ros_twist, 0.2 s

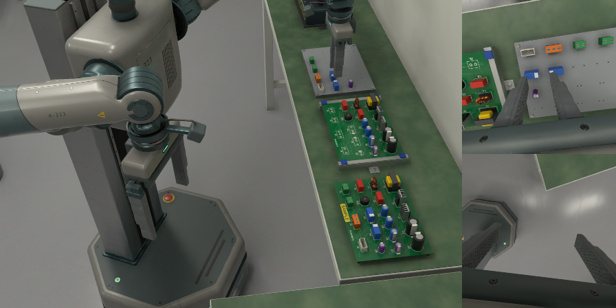R 386 -462 267, 0 0 -100, 0 -100 0, 128. L 524 320 74, 0 0 -100, -45 89 0, 38. Base. Camera 805 -1031 1039, -32 65 -69, 93 37 -7

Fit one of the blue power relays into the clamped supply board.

right_twist: {linear: {x: -0.001, y: 0.002, z: 0.001}, angular: {x: 0.00, y: 0.00, z: 0.00}}
right_gripper: {position: 0.128}
left_twist: {linear: {x: -0.037, y: 0.075, z: -0.048}, angular: {x: 0.00, y: 0.00, z: 0.00}}
left_gripper: {position: 0.038}
cmd_vel: {linear: {x: 0.000, y: 0.000}, angular: {z: 0.00}}
